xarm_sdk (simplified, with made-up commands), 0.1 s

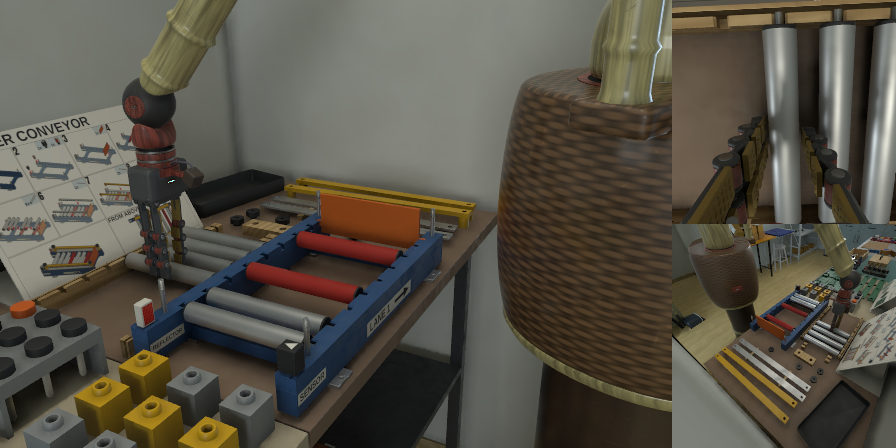R 636 410 41, 0 0 -100, 39 -92 0, 34. Base. Camera -318 766 487, 74 -56 -36, -61 -79 -2
arm.set_servo_cartesian([636.1, 409.8, 41.2, -179.9, -0.2, 23.2])
arm.set_gripper_position(220)
base.move(0.0, 0.0, 0.0)

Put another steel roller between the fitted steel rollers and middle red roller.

arm.set_servo_cartesian([636.7, 409.9, 41.1, -179.9, -0.1, 23.2])
arm.set_gripper_position(1)
base.move(0.0, 0.1, 0.0)
